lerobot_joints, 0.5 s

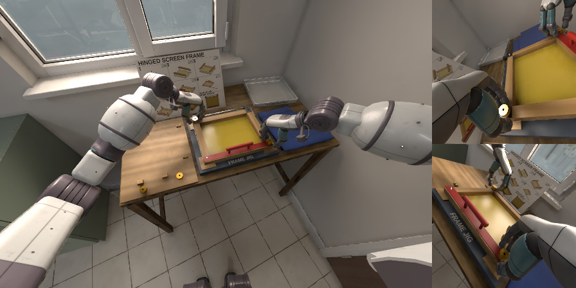R joints 67 76 -66 122 60 -44 18, 582 -308 80, -1 -1 -100, 84 54 -1, 35, tips 21 31 154, 34 86 155, 9 86 155. L joints 65 24 -41 90 57 -73 -18, 767 18 78, 0 -1 -100, -53 85 0, 35, tips 22 -31 153, 34 -86 155, 9 -86 155. Torso joints 486. Base. Head -8 54. Camera 185 -10 642, 59 -8 -80, -13 -99 0
{"right_j1.pos": 67.3, "right_j2.pos": 76.2, "right_j3.pos": -65.7, "right_j4.pos": 121.8, "right_j5.pos": 60.3, "right_j6.pos": -43.7, "right_j7.pos": 17.7, "right_grip.pos": 29, "right_thumb_x.pos": 20.9, "right_thumb_y.pos": 30.5, "right_thumb_z.pos": 153.5, "right_index_x.pos": 34.2, "right_index_y.pos": 85.8, "right_index_z.pos": 155.2, "right_middle_x.pos": 8.5, "right_middle_y.pos": 85.7, "right_middle_z.pos": 154.8, "left_j1.pos": 64.9, "left_j2.pos": 23.8, "left_j3.pos": -41.2, "left_j4.pos": 90.4, "left_j5.pos": 56.8, "left_j6.pos": -73.3, "left_j7.pos": -18.1, "left_grip.pos": 29, "left_thumb_x.pos": 21.5, "left_thumb_y.pos": -30.5, "left_thumb_z.pos": 152.8, "left_index_x.pos": 34.0, "left_index_y.pos": -85.8, "left_index_z.pos": 154.9, "left_middle_x.pos": 9.5, "left_middle_y.pos": -86.0, "left_middle_z.pos": 154.8, "t1.pos": 486.4, "forward.pos": 0.0, "left.pos": 0.0, "turn_left.pos": 0.0, "pan.pos": -7.7, "tilt.pos": 53.6}

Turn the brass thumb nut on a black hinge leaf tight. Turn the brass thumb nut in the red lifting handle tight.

{"right_j1.pos": 71.7, "right_j2.pos": 72.8, "right_j3.pos": -66.4, "right_j4.pos": 111.1, "right_j5.pos": 98.2, "right_j6.pos": -50.0, "right_j7.pos": -42.2, "right_grip.pos": 30, "right_thumb_x.pos": 21.0, "right_thumb_y.pos": 30.7, "right_thumb_z.pos": 153.6, "right_index_x.pos": 34.2, "right_index_y.pos": 85.9, "right_index_z.pos": 155.2, "right_middle_x.pos": 8.5, "right_middle_y.pos": 85.8, "right_middle_z.pos": 154.7, "left_j1.pos": 59.7, "left_j2.pos": 20.8, "left_j3.pos": -40.0, "left_j4.pos": 99.2, "left_j5.pos": 27.9, "left_j6.pos": -78.7, "left_j7.pos": 20.6, "left_grip.pos": 30, "left_thumb_x.pos": 21.4, "left_thumb_y.pos": -30.2, "left_thumb_z.pos": 152.9, "left_index_x.pos": 33.9, "left_index_y.pos": -85.7, "left_index_z.pos": 154.9, "left_middle_x.pos": 9.4, "left_middle_y.pos": -86.0, "left_middle_z.pos": 154.8, "t1.pos": 485.8, "forward.pos": -0.1, "left.pos": 0.1, "turn_left.pos": 0.0, "pan.pos": -7.6, "tilt.pos": 53.6}
